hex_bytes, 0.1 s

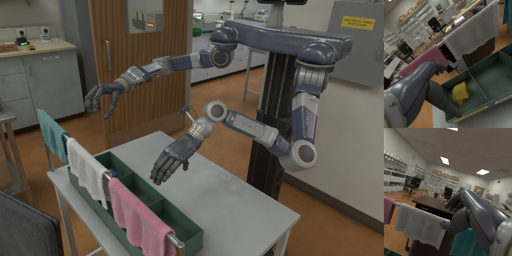R -292 407 872, -15 67 -73, -56 -67 -50, 34, tips 14 23 125, 21 71 126, 4 72 125, -12 72 122, -28 74 109. L -49 540 727, -19 98 -4, 73 17 66, 96, tips 15 17 121, 21 -110 121, 4 -111 123, -13 -111 119, -28 -108 99. Base. Camera 794, 2 46 89, 100 -4 0

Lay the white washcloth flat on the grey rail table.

8117FA802814838841A4D800800800800800800800800800800800800800800800800800800800800800000800800800800800800800800800800800800800800800800800800
